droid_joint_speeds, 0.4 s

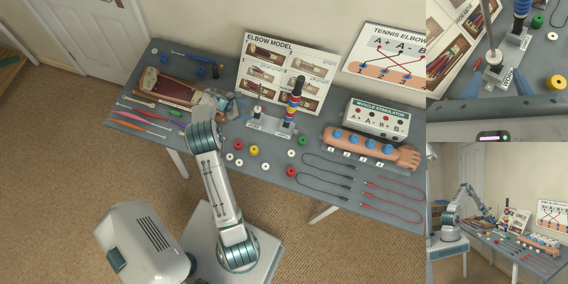R joints -47 48 -14 90 -46 53 -58, 608 224 114, 44 -56 -70, -79 -61 0, 58. Torso joints 506. Base. Camera 1 -33 1324, 31 25 -92, 47 -88 -8

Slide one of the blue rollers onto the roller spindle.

[-0.21, -0.19, -0.02, 0.42, -0.07, -0.05, 0.28, 0.48, 0.000, 0.000, 0.000, 0.000]
